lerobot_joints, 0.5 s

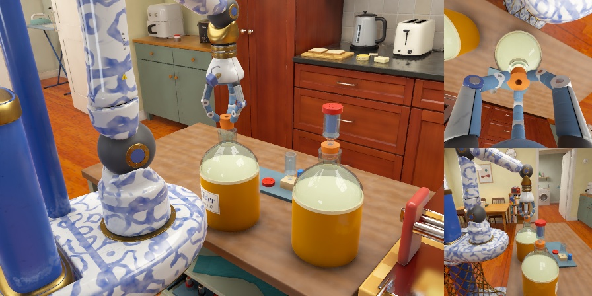R joints 4 -5 14 123 2 63 -83, 362 59 1125, -1 0 -100, -4 100 0, 31, tips 0 -23 145, 21 12 145, -20 12 145. Torso joints 593. Base. Camera -231 -695 1467, 55 73 -41, 78 -62 -6
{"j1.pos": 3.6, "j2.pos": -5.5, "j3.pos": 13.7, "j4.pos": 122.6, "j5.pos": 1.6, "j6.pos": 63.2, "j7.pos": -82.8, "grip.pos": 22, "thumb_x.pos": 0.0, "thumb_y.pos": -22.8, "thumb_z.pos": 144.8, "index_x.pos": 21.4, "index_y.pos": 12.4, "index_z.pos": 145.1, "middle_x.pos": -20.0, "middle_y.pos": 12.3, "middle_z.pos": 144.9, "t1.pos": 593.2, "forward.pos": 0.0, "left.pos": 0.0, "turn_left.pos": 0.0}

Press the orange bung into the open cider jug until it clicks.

{"j1.pos": 3.4, "j2.pos": -3.4, "j3.pos": 13.9, "j4.pos": 125.6, "j5.pos": 1.1, "j6.pos": 58.1, "j7.pos": -82.1, "grip.pos": 11, "thumb_x.pos": 0.0, "thumb_y.pos": 10.3, "thumb_z.pos": 124.7, "index_x.pos": -20.3, "index_y.pos": -9.9, "index_z.pos": 111.1, "middle_x.pos": 18.4, "middle_y.pos": -13.3, "middle_z.pos": 111.9, "t1.pos": 593.2, "forward.pos": 0.0, "left.pos": 0.0, "turn_left.pos": 0.0}
